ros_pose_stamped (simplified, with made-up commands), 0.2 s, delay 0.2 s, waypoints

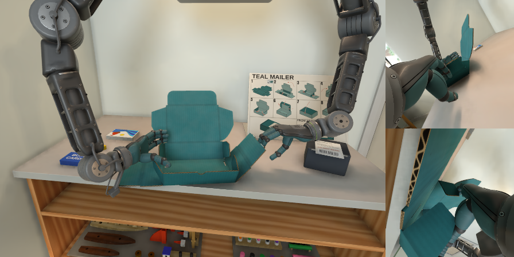R 141 -132 75, -29 96 -3, -96 -29 4, 96, tips 14 -36 107, 19 129 107, 3 130 109, -12 130 105. L 65 172 60, 10 -56 -82, -15 81 -57, 46, tips 15 -16 125, 21 -76 125, 4 -77 125, -12 -77 122. Base. Camera 738 14 387, -92 -12 -36, -14 99 2
right_pose: {position: {x: 0.1405, y: -0.1316, z: 0.0748}, orientation: {x: -0.567, y: 0.440, z: 0.568, w: 0.404}}
right_gripper: {position: 0.0960}
right_thumb: {thumb_x: 0.0142, thumb_y: -0.0356, thumb_z: 0.1069}
right_index: {index_x: 0.0193, index_y: 0.1289, index_z: 0.1072}
right_middle: {middle_x: 0.0035, middle_y: 0.1299, middle_z: 0.1089}
right_ring: {ring_x: -0.0121, ring_y: 0.1297, ring_z: 0.1050}
left_pose: {position: {x: 0.0652, y: 0.1719, z: 0.0603}, orientation: {x: -0.086, y: 0.951, z: -0.296, w: 0.027}}
left_gripper: {position: 0.0455}
left_thumb: {thumb_x: 0.0148, thumb_y: -0.0163, thumb_z: 0.1248}
left_index: {index_x: 0.0210, index_y: -0.0765, index_z: 0.1255}
left_middle: {middle_x: 0.0040, middle_y: -0.0772, middle_z: 0.1251}
left_ring: {ring_x: -0.0121, ring_y: -0.0774, ring_z: 0.1216}
base: {forward: 0.0000, left: 0.0000, turn_left: 0.000}

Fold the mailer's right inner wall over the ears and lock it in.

right_pose: {position: {x: 0.1396, y: -0.1282, z: 0.0738}, orientation: {x: -0.567, y: 0.438, z: 0.567, w: 0.406}}
right_thumb: {thumb_x: 0.0150, thumb_y: -0.0362, thumb_z: 0.1061}
right_index: {index_x: 0.0213, index_y: 0.1284, index_z: 0.1075}
right_middle: {middle_x: 0.0036, middle_y: 0.1308, middle_z: 0.1081}
right_ring: {ring_x: -0.0121, ring_y: 0.1305, ring_z: 0.1044}
left_pose: {position: {x: 0.0660, y: 0.1721, z: 0.0605}, orientation: {x: -0.086, y: 0.951, z: -0.296, w: 0.027}}
left_thumb: {thumb_x: 0.0149, thumb_y: -0.0163, thumb_z: 0.1248}
left_middle: {middle_x: 0.0040, middle_y: -0.0776, middle_z: 0.1253}
left_ring: {ring_x: -0.0122, ring_y: -0.0777, ring_z: 0.1216}
base: {forward: 0.0000, left: 0.0003, turn_left: 0.000}
